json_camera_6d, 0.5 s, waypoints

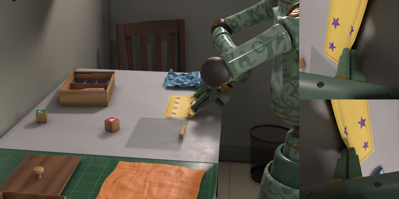R 186 -15 1931, -70 63 34, -70 -71 -13, 2. L 166 29 1807, -69 63 36, 71 69 14, 2. Base. Camera 650, 0 -94 -33
{"right": {"position": [0.186, -0.015, 1.931], "rotation": [-0.165, 0.327, -0.930, -0.697, -0.706, -0.125], "gripper": 0.002}, "left": {"position": [0.166, 0.029, 1.807], "rotation": [0.161, -0.349, 0.923, 0.705, 0.695, 0.140], "gripper": 0.002}, "base": [0.000, 0.000, 0.000]}

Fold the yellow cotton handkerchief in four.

{"right": {"position": [0.189, -0.011, 1.932], "rotation": [-0.164, 0.328, -0.930, -0.699, -0.704, -0.125], "gripper": 0.003}, "left": {"position": [0.168, 0.034, 1.807], "rotation": [0.161, -0.349, 0.923, 0.707, 0.693, 0.139], "gripper": 0.004}, "base": [0.000, 0.000, 0.000]}
